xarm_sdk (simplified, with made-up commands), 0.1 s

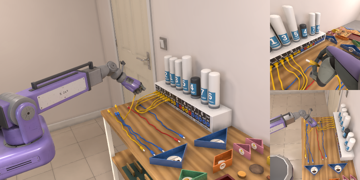R 699 220 176, 44 34 -83, 48 -87 -10, 0, tips 18 36 104, 19 58 103, 7 32 70, -8 29 65, -16 31 57. Base. Camera 105 -1066 767, 37 85 -38, 89 -44 -11
arm.set_servo_cartesian([699.3, 220.5, 175.8, -172.8, -33.4, 25.0])
arm.set_gripper_position(0)
arm.move_thumb(17.9, 36.3, 103.8)
arm.move_index(19.2, 58.1, 103.1)
arm.move_middle(6.9, 32.2, 69.7)
arm.move_ring(-7.9, 28.7, 65.1)
arm.move_little(-16.2, 31.2, 56.5)
base.move(0.0, 0.0, 0.0)

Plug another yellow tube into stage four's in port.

arm.set_servo_cartesian([676.3, 235.8, 243.3, -171.7, -43.3, 16.8])
arm.move_thumb(21.9, 61.8, 84.3)
arm.move_index(25.2, 35.6, 84.6)
arm.move_middle(6.8, 32.2, 70.3)
arm.move_ring(-8.4, 28.3, 63.9)
arm.move_little(-15.7, 31.2, 57.5)
base.move(0.0, 0.1, 0.0)
